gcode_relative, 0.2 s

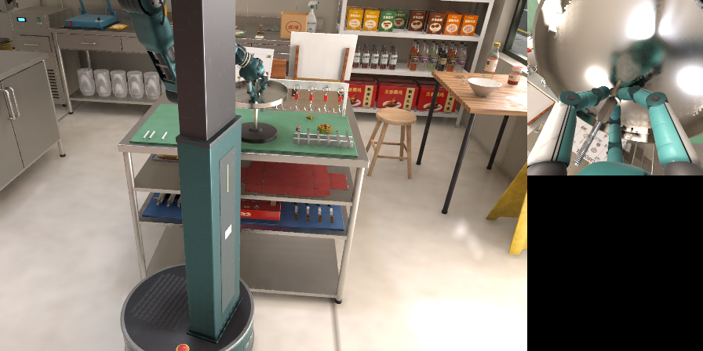R -76 -503 1007, -4 -44 -90, 89 39 -23, 19, tips 0 -18 152, 12 7 151, -18 10 153. Base. Camera -663 1072 1558, 28 -82 -49, -94 -34 4

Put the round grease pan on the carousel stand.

G91 G1 X0.6 Y0.4 Z-27.7 A-0.2 B0.0 C0.0 S4.1
